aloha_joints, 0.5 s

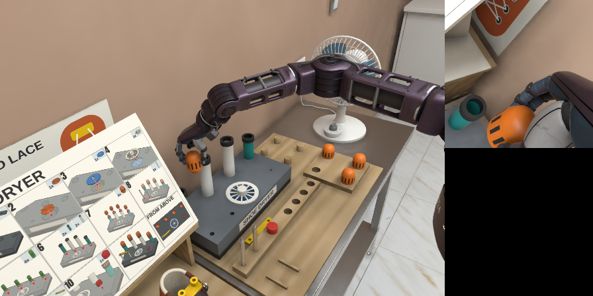R joints 96 31 -99 70 72 -58 44, 667 -147 251, -1 0 -100, 100 3 -1, 34, tips 12 14 105, 21 61 105, 5 61 105, -9 35 47, -18 35 43. Torso joints 713. Base. Camera 322 514 794, 30 -77 -57, -95 -31 -8
[1.668, 0.546, -1.730, 1.220, 1.253, -1.008, 0.775, 0.43, 0.012, 0.014, 0.105, 0.021, 0.061, 0.105, 0.005, 0.061, 0.105, -0.009, 0.035, 0.047, -0.018, 0.035, 0.043, 0.713, 0.000, 0.000, 0.000]

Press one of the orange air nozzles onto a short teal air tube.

[1.557, 0.332, -1.728, 0.877, 1.309, -0.869, 0.600, 0.24, 0.015, 0.044, 0.095, 0.019, 0.046, 0.101, 0.005, 0.047, 0.100, -0.009, 0.036, 0.047, -0.018, 0.035, 0.043, 0.715, 0.000, 0.000, 0.000]
